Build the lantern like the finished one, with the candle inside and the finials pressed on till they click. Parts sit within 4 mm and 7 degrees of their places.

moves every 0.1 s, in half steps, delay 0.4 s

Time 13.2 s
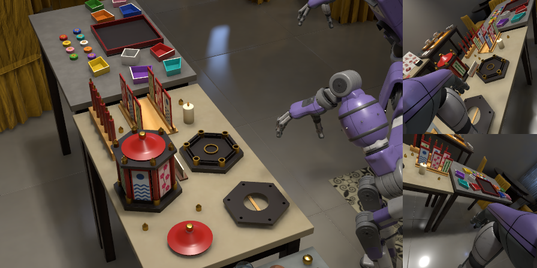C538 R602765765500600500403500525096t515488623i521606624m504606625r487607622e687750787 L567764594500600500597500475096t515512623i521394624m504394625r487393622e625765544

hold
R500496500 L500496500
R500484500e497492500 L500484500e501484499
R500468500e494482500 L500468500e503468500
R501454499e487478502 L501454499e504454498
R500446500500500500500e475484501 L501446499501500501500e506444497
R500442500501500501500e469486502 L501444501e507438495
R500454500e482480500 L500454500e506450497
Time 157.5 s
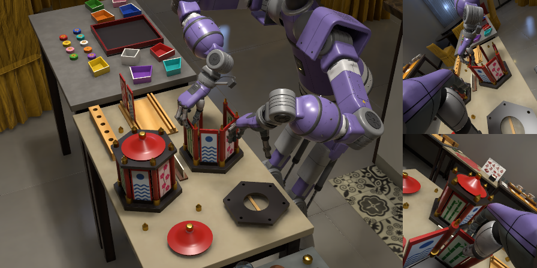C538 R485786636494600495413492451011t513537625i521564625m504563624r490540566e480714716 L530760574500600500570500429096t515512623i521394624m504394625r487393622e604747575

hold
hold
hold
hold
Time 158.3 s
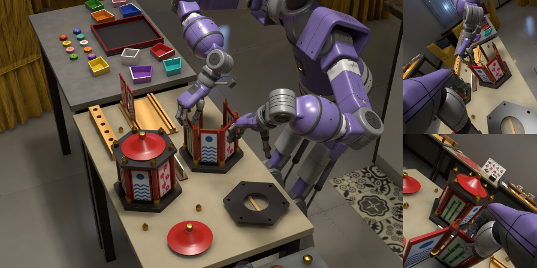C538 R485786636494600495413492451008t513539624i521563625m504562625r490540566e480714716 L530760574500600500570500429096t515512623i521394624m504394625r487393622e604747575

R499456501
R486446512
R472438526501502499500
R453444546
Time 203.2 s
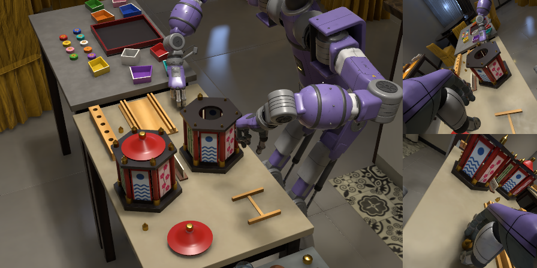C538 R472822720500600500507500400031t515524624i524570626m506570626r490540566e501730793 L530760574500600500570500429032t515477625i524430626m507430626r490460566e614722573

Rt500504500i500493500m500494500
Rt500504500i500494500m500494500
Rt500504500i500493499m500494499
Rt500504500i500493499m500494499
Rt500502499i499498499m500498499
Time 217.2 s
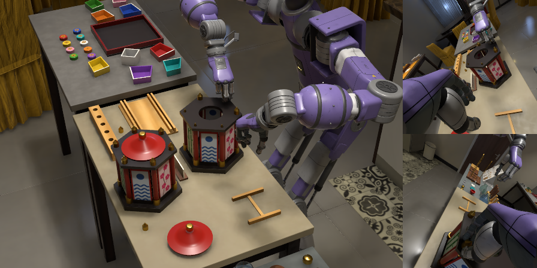C538 R513776660500600501525501403012t514531625i524558626m506559625r490543556e480707749 L530760574500600500570500429032t515477625i524430626m507430626r490460566e614722573

Rt501493500i500509500m500509500r500499505
Rt501495499r500499505
Ri500504500r500499505
Rr500499505
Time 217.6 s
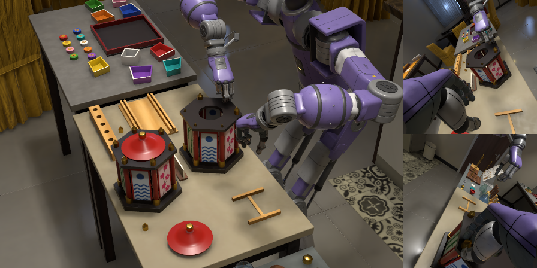C538 R513776660500600501525501403017t514529625i524561625m506562625r490543556e480707749 L530760574500600500570500429032t515477625i524430626m507430626r490460566e614722573

Rr500499504
R500498500r500499503
R500480500
R496462499500502500500
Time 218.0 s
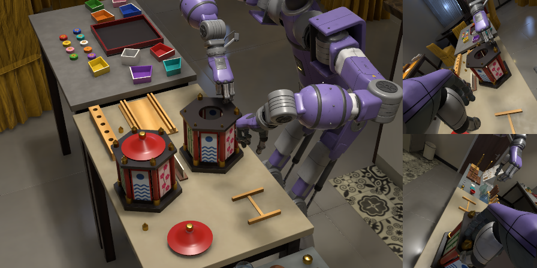C538 R513776660500600501525501403031t515524624i524569625m506570625r490541563e480707749 L530760574500600500570500429032t515477625i524430626m507430626r490460566e614722573

R474450498500510500500
R449450494500520500500e511474518
R427468491500528500500e508480518
R416490492500534500500
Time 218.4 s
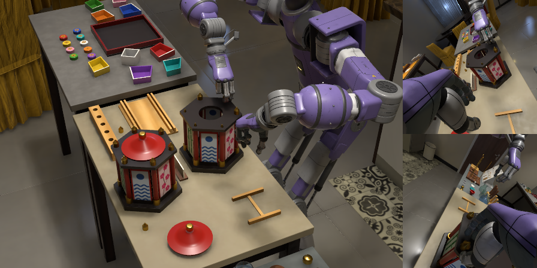C538 R513772660500600501524501403031t515524624i524570625m506570625r490540566e480705750 L530760574500600500570500429032t515477625i524430626m507430626r490460566e614722573

R413502492500536500500
R412506490500536500500
R412512490499536501500e498502496
R412524490499536501500
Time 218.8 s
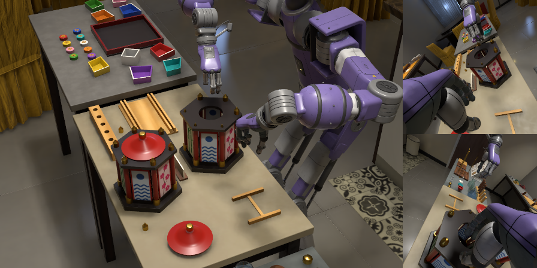C538 R499765658500600500506500400031t515524624i524570625m506570625r490540566e482702754 L530760574500600500570500429032t515477625i524430626m507430626r490460566e614722573

R415538490499534501500
R417552490501534501500
R422566491501532501500
R426576492499530501500e489538471
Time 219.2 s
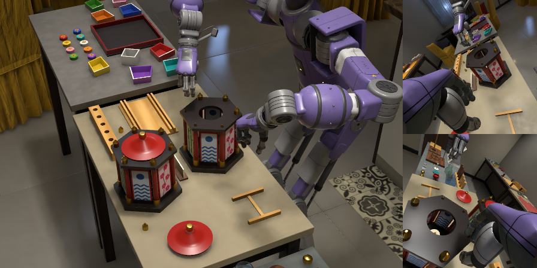C538 R480768656500600500479500402031t515524624i524570625m506570625r490540566e481703753 L530760574500600500570500429032t515477625i524430626m507430626r490460566e614722573

R434578492499526501500
R436582493499526501500
R436584493499526501500
R437582492499526501500
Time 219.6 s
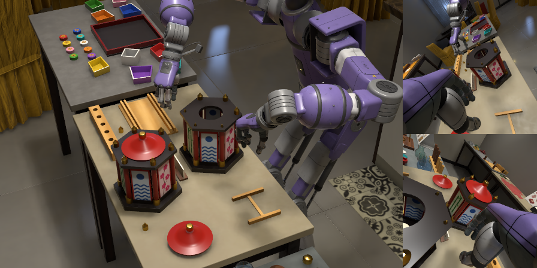C538 R463781654501600500457501410031t515524624i524570625m506570625r490540566e479710748 L530760574500600500570500429032t515477625i524430626m507430626r490460566e614722573

R437584492500526500500e496552456
R440580492501524501500
R452562494500520503500
R466544496499514501500
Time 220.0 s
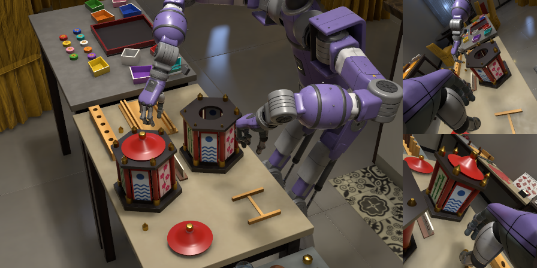C538 R451796653500600500442500418031t515524624i524570625m506570625r490540566e478718743 L530760574500600500570500429032t515477625i524430626m507430626r490460566e614722573

R483522498499508501500
hold
hold
hold
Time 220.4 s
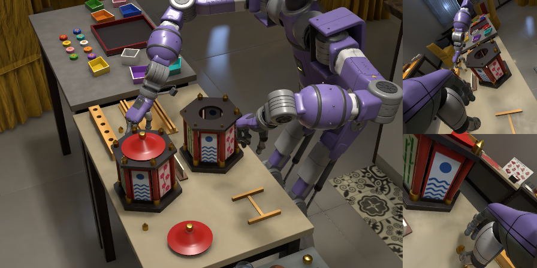C538 R439812652500600500429500429031t515524624i524570625m506570625r490540566e478731733 L530760574500600500570500429032t515477625i524430626m507430626r490460566e614723573

R500518500
R500536500
R500544500
R500538500
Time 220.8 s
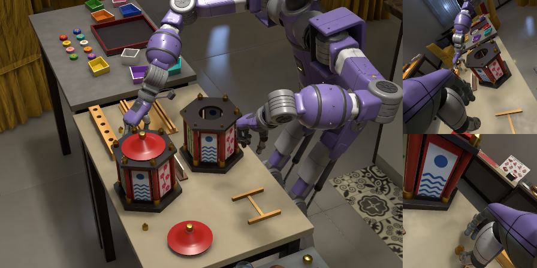C538 R438813651500600500428500431031t515524624i524570625m506570625r490540566e478732733 L530760574500600500570500429032t515477625i524430626m507430626r490460566e614723573

R500522500
hold
hold
R501500499
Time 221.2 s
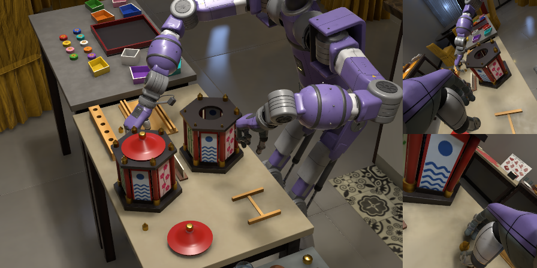C538 R438820652500600500428500430031t515524624i524570625m506570625r490540566e478736731 L530760574500600500570500429032t515477625i524430626m507430626r490460566e614723573

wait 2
Rt500504500i500495500m500495500
hold
Ri500494500m500495500
Rt500503500i500494500m500495500
Rt500503500i500494500m500495500
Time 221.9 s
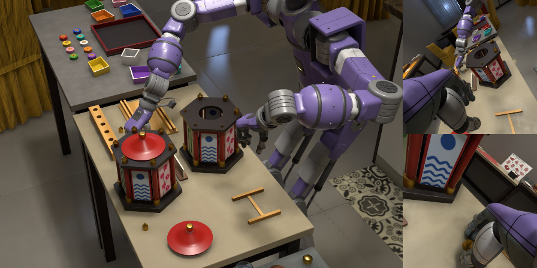C538 R438822651500600500428500430031t515524624i524570625m506570625r490540566e479738731 L530760574500600500570500429032t515477625i524430626m507430626r490460566e614723573

Ri500494500m500495500
Rt500503500i500494500m500495500
Rt500503501i500494500m500495500
Rt500499501i500493500m500495500
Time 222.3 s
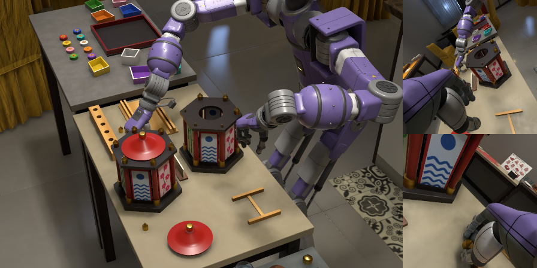C538 R438822651500600500428500430019t515528624i524562626m506563625r490540566e479738731 L530760574500600500570500429032t515477625i524430626m507430626r490460566e614723573

Rt500503499i499498499m500499499
Rt501509497i499498498m500498498r500501498
Rt501511497i499499498r500500497
R500490500t501511497i499495498m500496498r500500497e499486499
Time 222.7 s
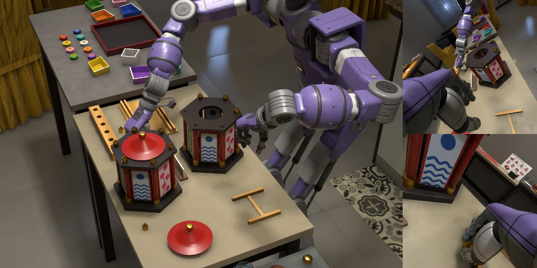C538 R438822651500600500428500430012t515529625i524556626m506557626r490540566e479738731 L530760574500600500570500429032t515477625i524430626m507430626r490460566e614723573

R500470500t500509498m500495498r500500497
R505444491m500494498r500500497
R515422481t500507499m500495499r500500497
R523408469t501506499i499497499m500496499r500500497
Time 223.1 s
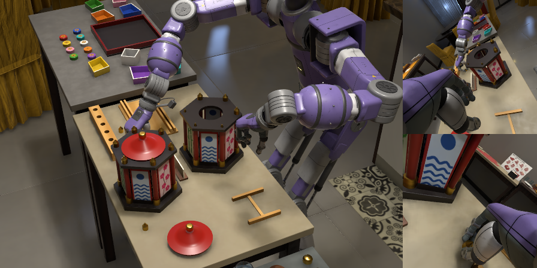C538 R438822651500600500428500430010t516532624i524555626m506558625r490540563e479737731 L530760574500600500570500429032t515477625i524430626m507430626r490460566e614722573

R528404460t501507498r500501498e498442485
R533410454t501508498e500444476
R534412453r500502499e503448476
R543416455e504452477
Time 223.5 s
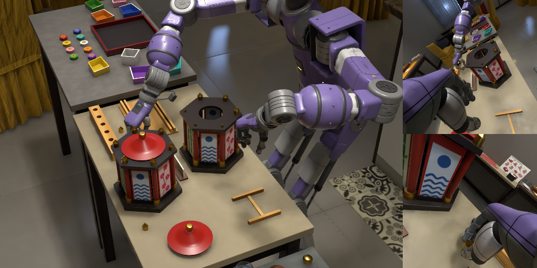C538 R440811650500600500428500430010t515531624i524554625m506557626r490540560e478731732 L530760574500600500570500429032t515477625i524430626m507430626r490460566e614722573

R553418459e507452477
R567430461e509456475
R578442465i499496499e510458477
R591460471
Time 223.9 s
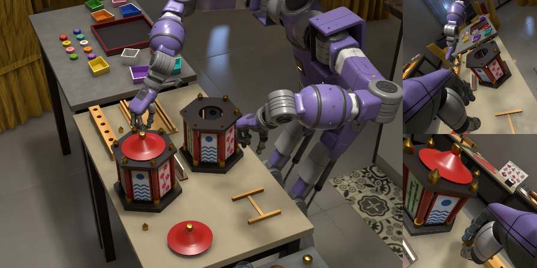C538 R447789639500600500428500431010t515531624i524555626m506557626r490542558e478717727 L530760574500600500570500429032t515477625i524430626m507430626r490460566e614722573

R598466475t501509498m500495498
R601480481t501510497r500500499
R602482482e513478468
R605484482e518472459
